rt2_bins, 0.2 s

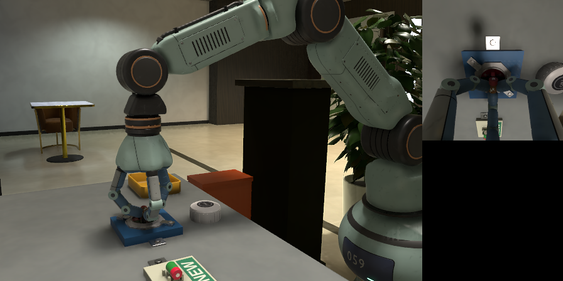R 568 -39 27, -1 -1 -100, -87 49 0, 9, tips 0 -13 132, 11 8 132, -10 6 132. Camera 743 545 270, -45 -87 -17, -89 46 0

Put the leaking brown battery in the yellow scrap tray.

0 128 128 132 128 128 128 255 128 128 128 128 128 128 128 128 128
